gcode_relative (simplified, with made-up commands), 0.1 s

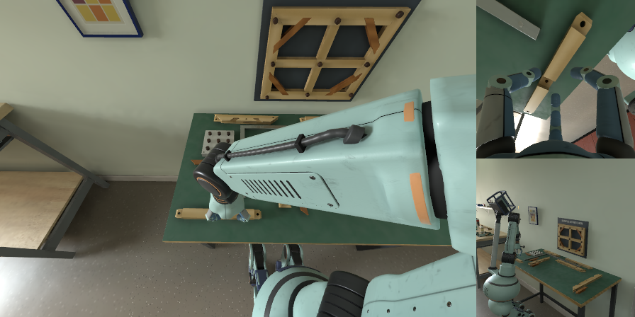R 185 240 67, 0 0 -100, -100 0 0, 54, tips 0 -35 146, 31 18 147, -30 17 146. Base. Camera 49 211 560, 55 1 -83, 1 -100 0

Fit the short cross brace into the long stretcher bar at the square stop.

G91 G1 X-1.6 Y-1.6 Z-11.8 A0.0 B0.0 C0.0 S53.8
